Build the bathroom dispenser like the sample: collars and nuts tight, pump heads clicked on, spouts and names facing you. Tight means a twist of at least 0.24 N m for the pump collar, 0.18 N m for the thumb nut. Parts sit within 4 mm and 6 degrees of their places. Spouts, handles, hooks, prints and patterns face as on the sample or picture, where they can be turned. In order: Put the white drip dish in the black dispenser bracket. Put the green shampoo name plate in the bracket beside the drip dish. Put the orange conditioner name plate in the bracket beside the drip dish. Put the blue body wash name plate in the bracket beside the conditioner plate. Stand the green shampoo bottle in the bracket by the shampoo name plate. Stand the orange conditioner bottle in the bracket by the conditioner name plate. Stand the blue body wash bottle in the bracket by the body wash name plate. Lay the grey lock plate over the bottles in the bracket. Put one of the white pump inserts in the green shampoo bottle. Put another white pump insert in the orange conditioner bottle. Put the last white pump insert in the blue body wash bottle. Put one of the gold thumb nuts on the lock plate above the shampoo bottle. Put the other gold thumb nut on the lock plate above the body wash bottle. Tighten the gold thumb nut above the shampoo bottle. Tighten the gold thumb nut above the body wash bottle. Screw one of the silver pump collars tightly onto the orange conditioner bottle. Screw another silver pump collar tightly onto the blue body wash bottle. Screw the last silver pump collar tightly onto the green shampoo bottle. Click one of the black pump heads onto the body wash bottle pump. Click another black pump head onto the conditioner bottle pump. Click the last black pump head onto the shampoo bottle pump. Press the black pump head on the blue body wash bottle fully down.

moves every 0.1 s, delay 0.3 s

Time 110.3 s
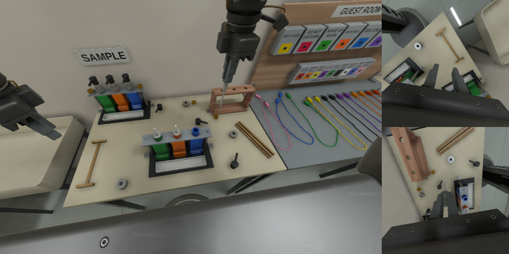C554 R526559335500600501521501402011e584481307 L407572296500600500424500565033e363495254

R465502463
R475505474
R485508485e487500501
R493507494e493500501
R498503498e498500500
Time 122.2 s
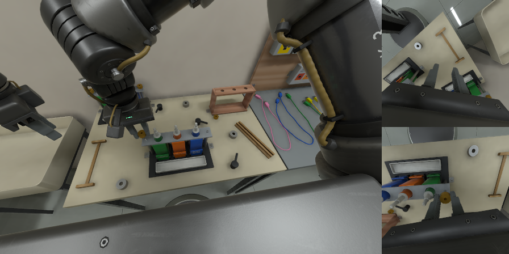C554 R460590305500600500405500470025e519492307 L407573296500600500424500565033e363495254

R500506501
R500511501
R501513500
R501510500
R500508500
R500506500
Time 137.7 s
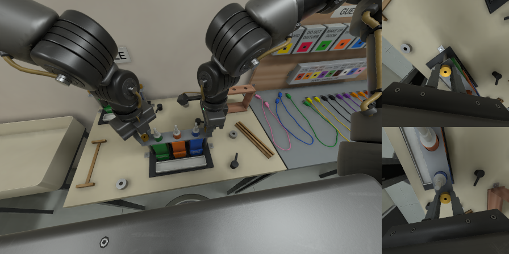C554 R515596314500600500489500599024e569497324 L460596306500600500568500573025e406496299

R500500500500548500500 L500500500500549500500
R500500500500557500500e499498499 L500500500500559500500
R500500500499560500500 L500500500500561500500
R500500500500560500500 L500500500500561500500e500499500
R500500500500560500500 L500500500500561500500
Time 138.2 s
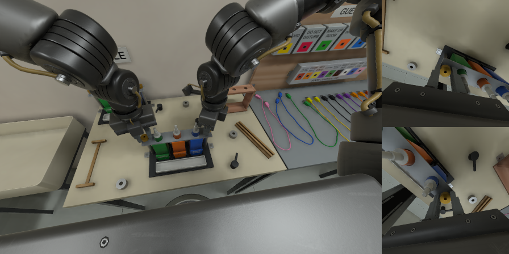C554 R515596314500600500544500590024e569497324 L460596306500600500597500525025e406496299

R500500500500561500500e499498499 L500500500500562500500
R500500500500561500500 L500500500499562500500
R500500500500561500500 L500500500500562500500e500500499
R500500500500560500500 L500500500500562500500
R500500500500560500500e500499499 L500500500500562500500
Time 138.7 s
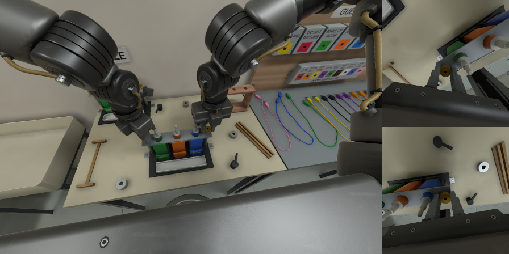C554 R515597314500600500599500513024e569497324 L460596306500600500573500431025e406497299

R500500500500560500500 L500500500499561500500
R500500500500561500500 L500500500500562500500e501499500
R500500500500560500500 L500500500500561500500
R500500500500561500500e500499500 L500500500500562500500
R500500500500561500500 L500500500499562500500
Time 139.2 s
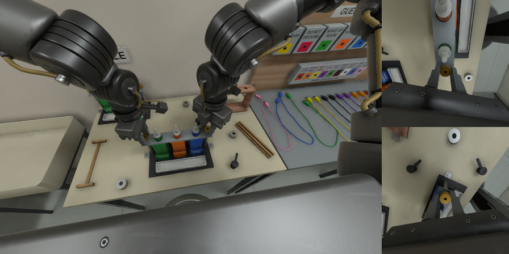C554 R515596314500600500566500424024e569497324 L460596306500600500481500402025e406497299

R500500500500561500500e500498499 L500500500500562500500e500499499
R500500500500558500500 L500500500500560500500
R500500500500550500500 L500500500500551500500
R500500500500537500500 L500500500499538500500
R500500500500521500500e500498499 L500500500500522500500
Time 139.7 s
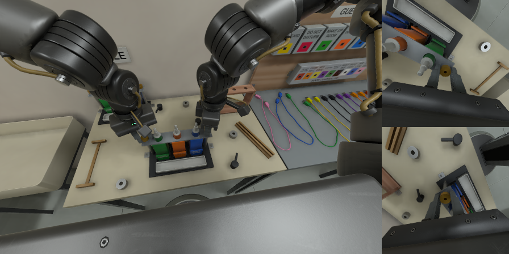C554 R515596314500600500472500404024e569497324 L460596306500600500407500464025e406497299

hold
R500500500500502500500
hold
hold
hold
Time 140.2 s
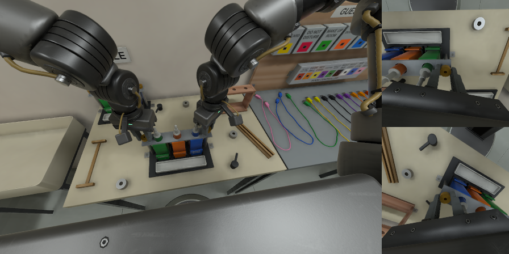C554 R515596314500600500434500425024e569497324 L460596306500600500400500509025e405498300

R500500500500488500506 L500500500500488500506
R500500500500475500500 L500500500500475500500e502497499
R500500500500457500500 L500500500500458500500
R500500500500446500500e500500500 L500499500500447500500
R500500500500439500500 L500500499500439500500
R500500500500437500500 L500500500500436500500e501499499
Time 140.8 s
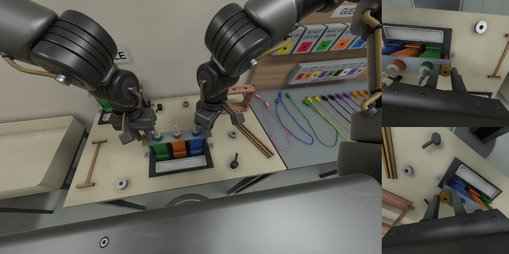C554 R515596314500600500445500416030e569497324 L460596306500600500400500494031e406498300

R500500500500436500500 L500500500500436500500
R500500500500436500500e500499499 L500499500500436500500
R500500500500437500500 L500500500500437500500
R500500500500437500500 L500500500500437500500e501498499
R500500499500436500500 L500500500500436500500
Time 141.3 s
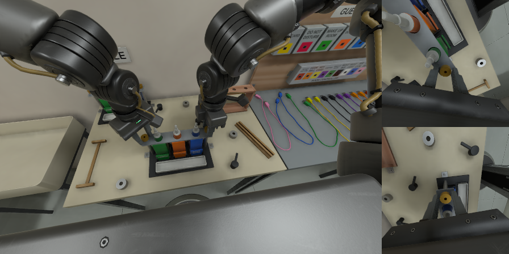C554 R515596314500600500537500407030e569497324 L460596306500600500447500415031e406497299

R500500500500436500500e500499500 L500500500500436500500
R500500500500436501500 L500500500500436500500
R500500500500436501500e500498499 L500500500500436500500e501498499
R500500500500437500500 L500500499500437500500
R500500500501437500500 L500500500500437501500
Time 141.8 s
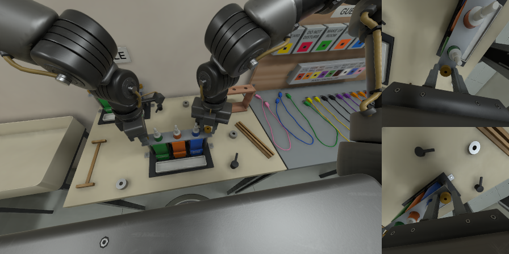C554 R515597314500600500599500485030e569497324 L460596306500600500546500411031e406497299

R500500500500437500500 L500500499500437501500
R500500500500436500500e501500499 L500500500500436500500e501499499
R500500500500436500500 L500500500500436500500
R500499499500437500500 L500499500500437500500
R500499499500437500500e501499500 L500499500500437500500e501498500
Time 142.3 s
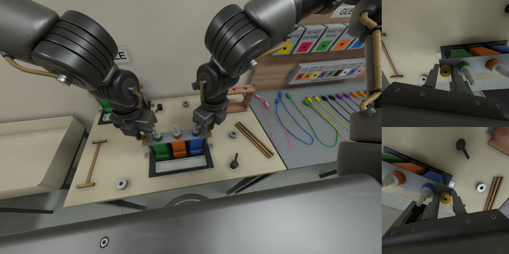C554 R515597314500600500564500577030e569498324 L460597306500600500600500494031e406497299

R500500500500436500500 L500500500500437500500
R500500500500436500500 L500500500500437501500
R500500500500436500500e501500500 L500500499500436500500e501499500
R500500500500437500500 L500500500500436500500
R500500500500437500500 L500500500500437500500
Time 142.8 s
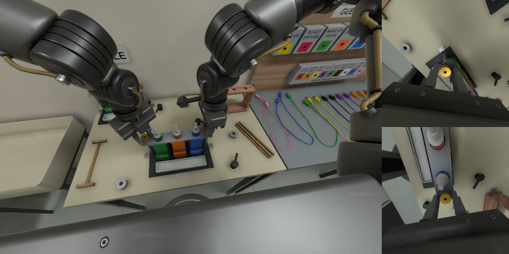C554 R515597314500600500466500594030e569497324 L460596306500600500556500583031e406496299

R500500500500437500500e501500499 L500500500500437500500e501499499
R500500500500438500500 L500500500500439500500
R500500500500448500500 L500500500500448500500
R500500499500463500492 L500499499500463500491
R500500500500490500500 L500500500500489500500
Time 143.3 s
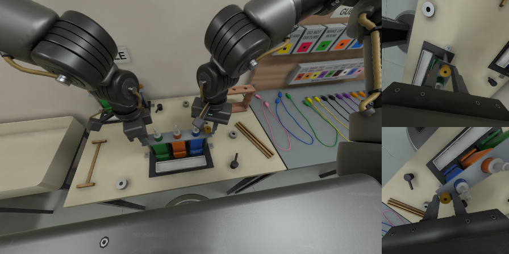C554 R515597314500600500402500518030e569498325 L460596306500600500457500590031e406496299

R500500500500515500500e500498499 L500500500500515500500
R500500500500539500500 L500500500500539500500e501499500
R500499500500553500500 L500500500500554500500
R500500500500561500500 L500500500500561500500
R500500500500564500500e501499499 L500500500500564500500e501500500
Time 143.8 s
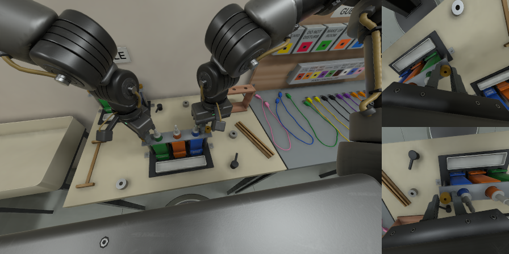C554 R515597314500600500403500475030e569498324 L460596306500600500423500564025e406496299

R500500500500564500500 L500500500500564500500
R500500500500563500500 L500500500500563500500
R500500500500564500497e500500500 L500500500500564500500e500500500
R500500500500563500500 L500500500500563500500
R500500500500564500500e500498499 L500500500500564500500
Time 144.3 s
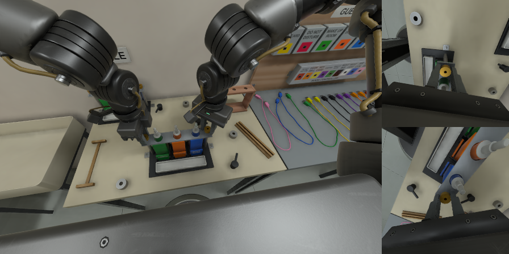C554 R515596314500600500424500565025e569497324 L460596306500600500508500600025e406496299

R500500500500563500500 L500500500500563500500
R500500500500564500500 L500500500500564500500e501499500
R500500500500564500500 L500500500500564500500
R500500500500563500500e500499499 L500500500500563500500
R500500500500564500500 L500500500500564500500
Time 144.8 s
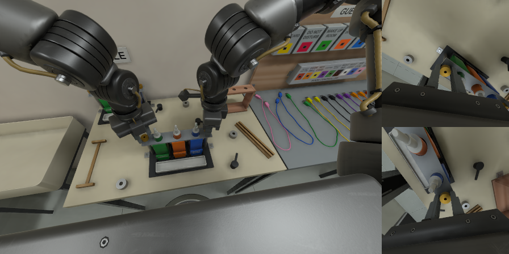C554 R515597314500600500517500599024e569497324 L460596306500600500590500544025e406497299

R500500500500563500500e499498498 L500500500500563500500e501499500
R500500500500564500500 L500500500500564500500
R500500500500563500500 L500500500500563500500
R500500500500563500500e500500500 L500500500500563500500e500500500
R500500500500563500500 L500500500500563500500
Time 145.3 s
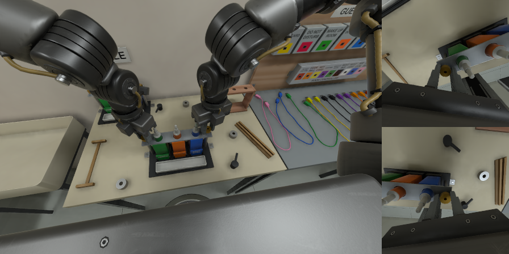C554 R515596314500600500594500535024e569497324 L460596306500600500583500444025e406497299

R500500500500564500500e499498499 L500500500500564500500
R500500500500563500500 L500500500500563500500
R500500500500563500500 L500500500500563500500e500500499
R500500500500563500500e500500499 L500500500500564500500
R500500500500563500500 L500500500500563500500
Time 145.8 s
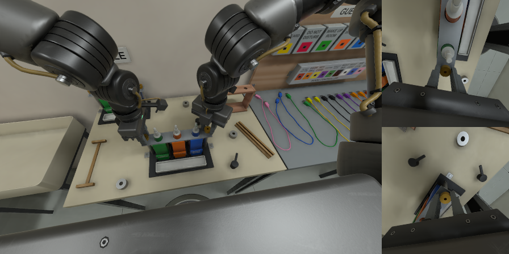C554 R515597314500600500578500437024e569497324 L460597306500600500495500400025e406497299

R500500500500564500500e499499500 L500500500500564500500
R500500500500562500500 L500500500500562500500
R500500500500552500500 L500500500500552500500e501499500
R500500500500539500500 L500500500500539500500
R500500500500523500500 L500500500500523500500
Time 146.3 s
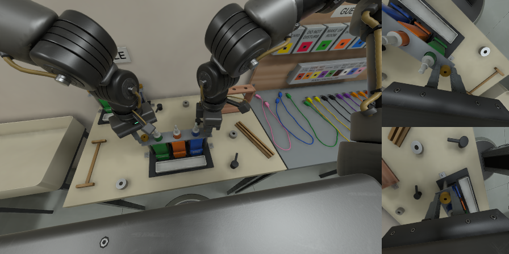C554 R515597314500600500486500401024e569497324 L460596306500600500411500454025e406497299

hold
hold
hold
R500500500500488500506e500498498 L500500500500488500506
R500500500500475500500 L500500500500475500500
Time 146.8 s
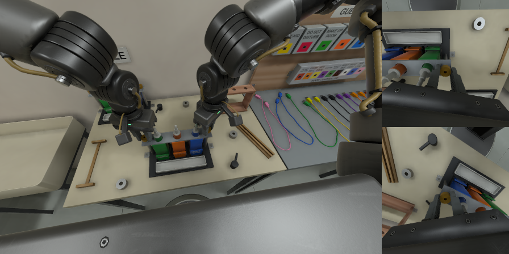C554 R515597314500600500434500425024e569497324 L460597306500600500400500509025e406497300

R500500500500458500500 L500500500500458500500
R500500500500446500500e500500500 L500500500500446500500e501498500
R500500500500439500500 L500500500500439500500
R500500500500437500500 L500500500500437500500
R500500500500437500500e500500500 L500500500500437500500e500499500
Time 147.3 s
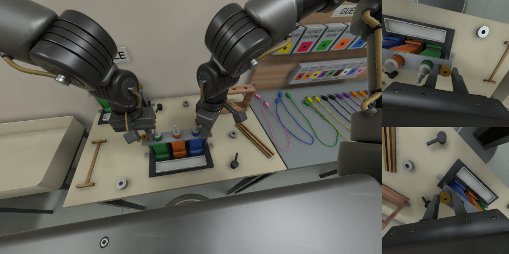C554 R515596314500600500458500409030e569497324 L460596306500600500402500481031e406497300

R500500500500436500500 L500500500500436500500
R500500500500436500500 L500500500500436500500
R500500499500437500500e500500500 L500500500500436500500e500499499
R500500500500437500500 L500500500500437500500
R500500500500437500500e500498499 L500499500500437500500
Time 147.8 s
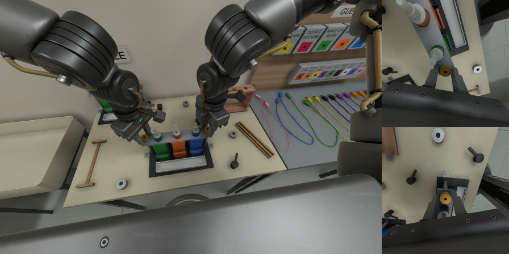C554 R515597314500600500555500417030e569497324 L460597306500600500465500406031e406497299

R500500500500436500500 L500499499500436500500
R500500500500436500500 L500500500500436500500e501498499
R500500500500436501500 L500500500500436500500
R500500500500437501500e501499499 L500500500500437501500
R500500500500437500500 L500500500500437501500
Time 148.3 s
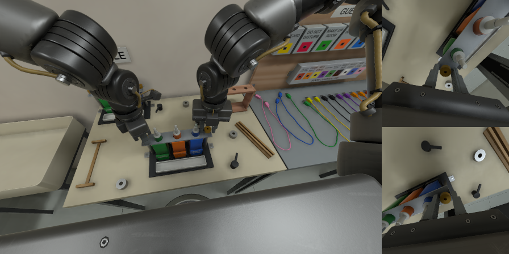C554 R515597314500600500600500505030e569497324 L460596306500600500563500422031e406497299

R500499500501437500500 L500500500500437500500
R500500500500437500500e500500500 L500500500500437500500e500499499
R500500500500437500500 L500500500500437500500
R500500500500437500500 L500500500500437501500
R500499499500436500500e500500500 L500500499500436500500e501498500
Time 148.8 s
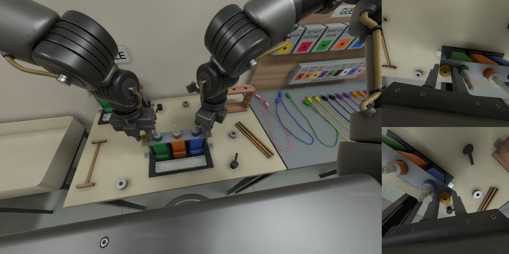C554 R515597314500600500545500589030e569497324 L460596306500600500599500516031e406497299

R500500500500437500500 L500500500500437500500
R500500500500437500500 L500500500500437500500
R500500500500437500500e501500500 L500500500500437500500
R500500500500436500500 L500500500500436500500
R500500500500436500500e500498498 L500499500500436500500e502497498
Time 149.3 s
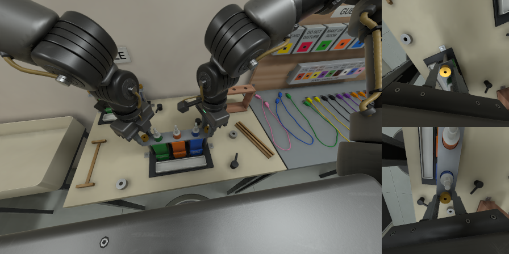C554 R515597314500600500446500584030e569497324 L460597306500600500537500593031e406496299

R500500499500439500500 L500499499500438500500
R500500500500449500500 L500500500500449500500
R500500500500463500492 L500500500500463500492
R500500500500489500500 L500500500500489500500
R500500500500515500500e500498499 L500500500500515500500
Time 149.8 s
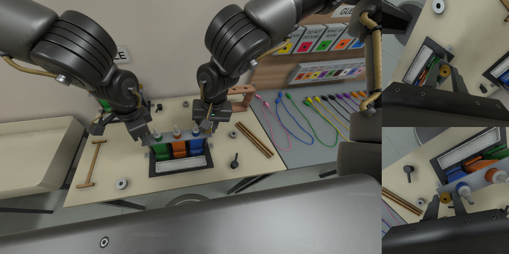C554 R515597314500600500400500498030e569497324 L460596306500600500439500579031e406496299

R500500500500539500500 L500500500500539500497e502498499
R500500500500554500500 L500500500500554500500
R500500500500562500497 L500500500500562500500
R500500500500563500500e500499499 L500500500500563500496
R500500500500563500500 L500500500500564500509e501499500
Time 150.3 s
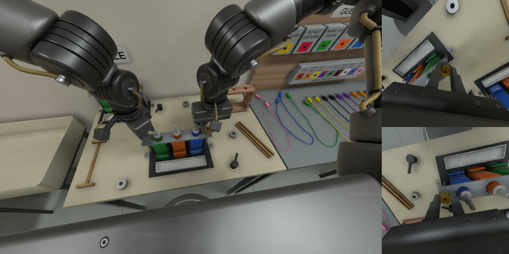C554 R515597314500600500401500489025e569497324 L460596306500600500433500574023e406496299

R500500500500563500500 L500500500500563500500
R500500500500564500500 L500500500500564500500
R500500500500563500500e500499499 L500500500500563500500e500500500
R500500500500564500500 L500500500500564500500
R500500500500563500500 L500500500500563500500
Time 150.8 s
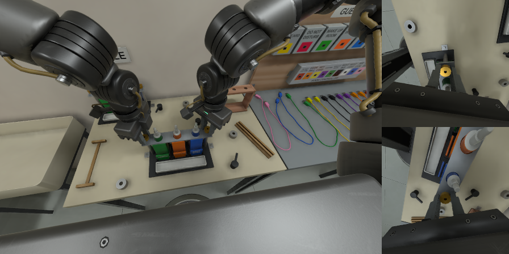C554 R515597314500600500439500579025e569497324 L460597306500600500529500596023e406496299

R500500500500563500500e500500500 L500500500500563500500e500500500
R500500500500563500500 L500500500500563500500
R500500500500564500500 L500500500500564500500
R500500500500563500500e500499499 L500500500500563500500e500500500
R500500500500564500500 L500500500500563500500
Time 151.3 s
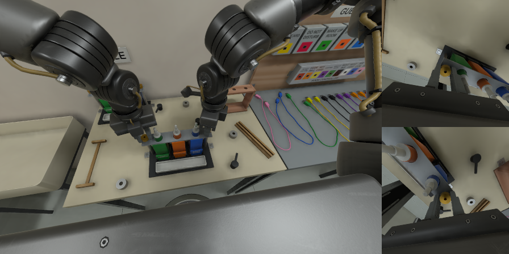C554 R515597314500600500537500593025e569498324 L460597306500600500597500525023e406497299

R500500500500564500500 L500500500500563500500
R500500500500564500500e500499500 L500500500500564500500e499500500
R500500500500563500500 L500500500500564500500
R500500500500563500500 L500500500500563500500
R500500500500563500500e500499500 L500500500499563500500e500500500
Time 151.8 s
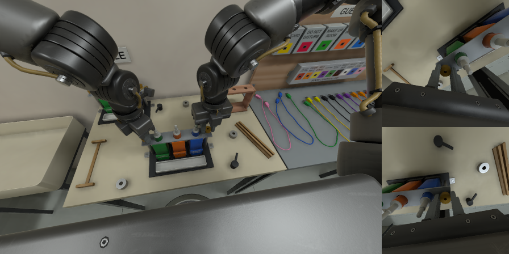C554 R515597314500600500599500515025e569497324 L460596306500600500571500429023e406497299

R500500500500564500500 L500500500499564500500
R500500500500563500500 L500500500500564500500
R500500500500564500500e500499499 L500500500500564500500e500500500
R500500500500564500500 L500500500500564500500
R500500500500564500500 L500500500500563500500
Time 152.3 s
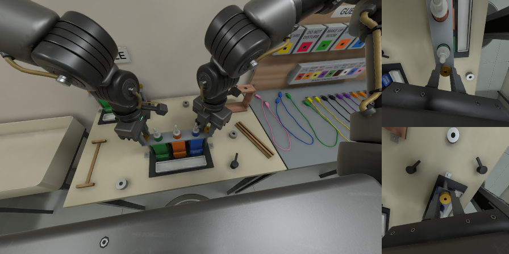C554 R515597314500600500563500423025e569497324 L460597306500600500475500403024e406497299

R500500500500562500500e501499500 L500500500500562500500e500500500
R500500500500552500500 L500500500499552500500
R500500500500539500500 L500500500500540500500
R500500500500522500500 L500500500500522500500
L500500500500509500500
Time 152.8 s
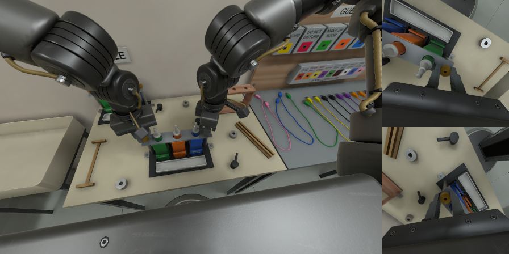C554 R515597314500600500466500406025e569497324 L460597306500600500404500472023e406498300

hold
hold
R500500500500488500506 L500500500500488500510
R500500500500475500500 L500500500500475500507
R500500500500458500500e500498499 L500500500500458500500e501498499
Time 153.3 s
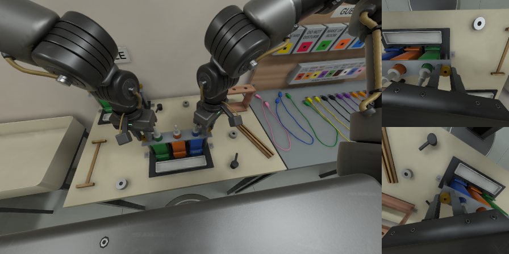C554 R515597314500600500434500425025e569497324 L460597306500600500400500509023e406498300

R500500500500446500500 L500500500500446500500
R500500500500439500500 L500500500500439500500
R500500500500437500500e501500500 L500500500500436500500e500499500
R500500500500436500500 L500500500500436500500
R500499500500436500500 L500499500500436500500
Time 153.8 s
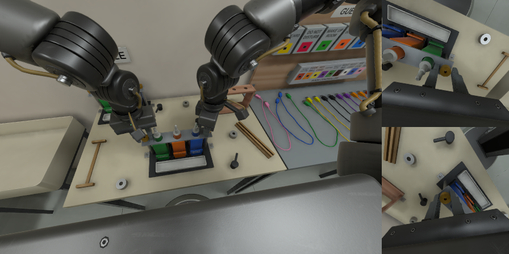C554 R515597314500600500466500406025e569497324 L460597306500600500404500472030e406497299

R500499499500436500500e500500500 L500499499500437500500e500499499
R500500500500437500500 L500500500500437500500
R500500500500437500500 L500500500500437500500
R500500500500437500500e500499499 L500500500500437500500e501499500
R500500500500437501500 L500500500500436500500
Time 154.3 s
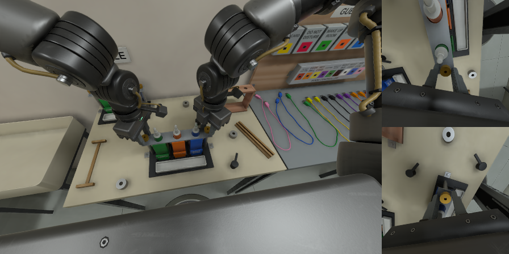C554 R515597314500600500572500430031e569497324 L460597306500600500486500401030e406497300

R500500500500437501500 L500500500500436501500
R500500500500437500500e500500500 L500500499500437500500e501499500
R500500500501436500500 L500500500500437500500
R500500500501437500500 L500500500500437500500
R500500499500437500500e501500499 L500500500500437501500e502499500
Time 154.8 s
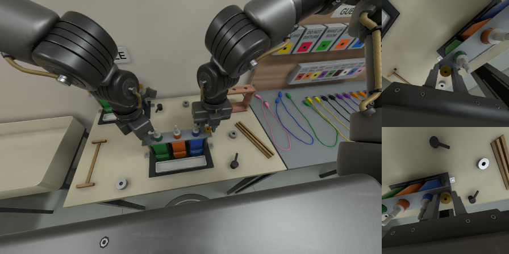C554 R515597314500600500597500526031e569498325 L460597306500600500578500437030e406497300

R500500500500437500500 L500500500500437501500
R500500500500436500500 L500500500500437500500
R500499500500436500500e501500500 L500499499500437500500e500498499
R500500500500437500500 L500500500500436500500
R500500500500437500500e500498499 L500500500500436501500
